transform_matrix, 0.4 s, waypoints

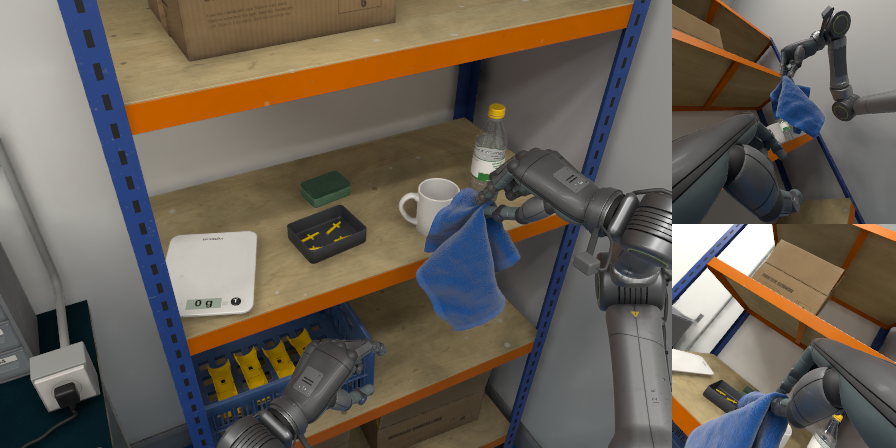R 532 -262 1163, 68 18 -71, 68 18 71, 0, tips 19 43 149, 19 63 150, 7 53 75, -12 51 67, -26 49 60. L 513 -60 902, 21 -78 -59, -36 50 -78, 31, tips 18 -22 148, 18 -89 149, 7 -52 88, -12 -48 78, -25 -46 71. Camera -6 252 1682, 71 -34 -62, -45 -89 -2
right matrix: -0.258 0.682 0.685 0.532 0.966 0.180 0.184 -0.262 0.002 0.709 -0.705 1.163; gripper: 0.000; thumb: 0.019 0.043 0.149; index: 0.019 0.063 0.150; middle: 0.007 0.053 0.075; ring: -0.012 0.051 0.067; little: -0.026 0.049 0.060
left matrix: -0.909 -0.362 0.206 0.513 -0.376 0.503 -0.778 -0.060 0.178 -0.785 -0.594 0.902; gripper: 0.031; thumb: 0.018 -0.022 0.148; index: 0.018 -0.089 0.149; middle: 0.007 -0.052 0.088; ring: -0.012 -0.048 0.078; little: -0.025 -0.046 0.071

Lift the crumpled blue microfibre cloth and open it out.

right matrix: -0.259 0.681 0.685 0.532 0.966 0.181 0.185 -0.262 0.002 0.710 -0.705 1.163; thumb: 0.019 0.056 0.144; index: 0.022 0.048 0.145
left matrix: -0.749 -0.648 -0.141 0.527 -0.280 0.501 -0.819 -0.107 0.601 -0.574 -0.556 0.925; gripper: 0.033; thumb: 0.018 -0.021 0.148; index: 0.018 -0.090 0.149; middle: 0.007 -0.052 0.089; ring: -0.012 -0.049 0.079; little: -0.024 -0.046 0.071
